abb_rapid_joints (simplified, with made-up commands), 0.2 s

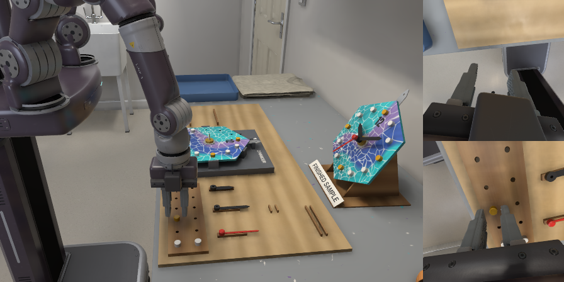R joints 32 29 38 93 0 20 63, 370 -379 48, 0 0 -100, 100 -9 0, 26. L joints 14 5 36 121 -1 18 -30, 314 251 130, 0 0 -100, -29 -96 0, 51. Torso joints 722. Base. Camera 379 -992 530, 10 88 -46, 99 -11 0
T_ROB_R: MoveAbsJ [31.6,29.1,37.7,93.1,0.4,20.1,63.4], v10, fine, tool0;
T_ROB_R: g_MoveTo 25.6;
T_ROB_L: MoveAbsJ [13.7,5.1,35.9,121.0,-0.6,18.1,-30.0], v10, fine, tool0;
T_ROB_L: g_MoveTo 50.6;
Set_torso [721.8];
Set_base [0.0,0.0,0.0];

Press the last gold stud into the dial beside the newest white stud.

T_ROB_R: MoveAbsJ [31.7,30.0,38.0,92.6,0.4,19.4,63.3], v30, fine, tool0;
Set_base [0.2,-0.2,0.0];
